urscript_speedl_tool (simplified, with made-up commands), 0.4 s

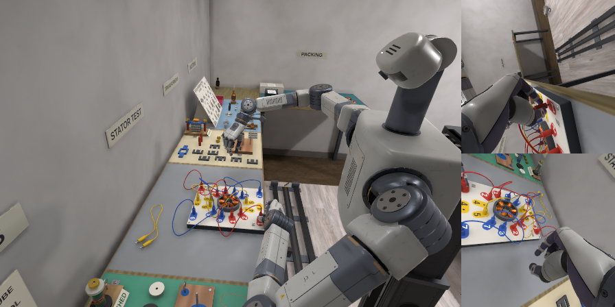R 33 587 1081, 0 100 0, -71 0 -71, 8, tips 15 30 124, 15 63 125, 7 44 74, -10 40 66, -21 39 59. L 145 697 772, -53 59 61, -76 -2 -64, 1, tips 16 -35 124, 16 -56 126, 7 -45 63, -10 -43 56, -22 -42 51. Base. Camera 744, 2 48 88, 100 -3 0

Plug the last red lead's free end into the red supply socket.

right: speedl(in_tool([0.000, 0.000, 0.000, 0.00, 0.00, 0.00]), a=5)
right: rq_move(234)
right: set_thumb([0.000, 0.000, 0.000])
right: set_index([0.000, 0.000, 0.000])
right: set_middle([0.000, 0.000, 0.000])
right: set_ring([0.000, 0.000, 0.000])
right: set_little([0.000, 0.000, 0.000])
left: speedl(in_tool([0.000, 0.000, 0.000, 0.00, 0.00, 0.00]), a=5)
left: rq_move(239)
left: set_thumb([-0.001, 0.029, 0.005])
left: set_index([-0.004, -0.029, 0.007])
left: set_middle([0.000, 0.000, 0.000])
left: set_ring([0.000, 0.000, 0.000])
left: set_little([0.000, 0.000, 0.000])
set_base([0.000, 0.000, 0.000])
